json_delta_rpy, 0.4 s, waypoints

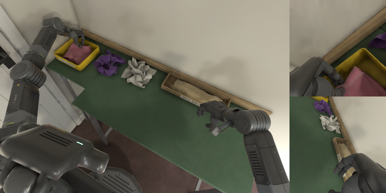R 528 -255 139, 0 0 -100, 64 77 0, 36, tips 16 21 124, 24 73 125, 6 72 125, -10 40 66, -21 39 59. L 679 560 42, 0 0 -100, -100 2 0, 0, tips 15 -35 124, 24 -50 125, 7 -51 126, -10 -42 57, -22 -41 51. Base. Camera 146 -154 775, 47 23 -85, 49 -87 4

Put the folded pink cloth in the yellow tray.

{"right": {"position": {"x": 0.2, "y": 0.3, "z": 0.1}, "rotation": {"roll": 0.1, "pitch": 0.0, "yaw": 0.1}, "thumb": {"thumb_x": -0.1, "thumb_y": 0.1, "thumb_z": 0.0}, "index": {"index_x": 0.0, "index_y": -0.4, "index_z": 0.0}, "middle": {"middle_x": 0.0, "middle_y": -0.4, "middle_z": 0.0}, "ring": {"ring_x": 0.0, "ring_y": 0.0, "ring_z": 0.2}, "little": {"little_x": 0.7, "little_y": 0.0, "little_z": -0.2}}, "left": {"position": {"x": 0.0, "y": -0.3, "z": -0.2}, "grip": 0.32, "thumb": {"thumb_x": 0.0, "thumb_y": 10.4, "thumb_z": -0.1}, "index": {"index_x": 0.8, "index_y": -20.4, "index_z": 0.3}, "middle": {"middle_x": -1.3, "middle_y": -20.2, "middle_z": -1.0}, "ring": {"ring_x": 0.0, "ring_y": 1.4, "ring_z": 6.6}, "little": {"little_x": 1.1, "little_y": 2.5, "little_z": 7.9}}, "base": {"forward": -0.3, "left": -1.0, "turn_left": 0.0}}
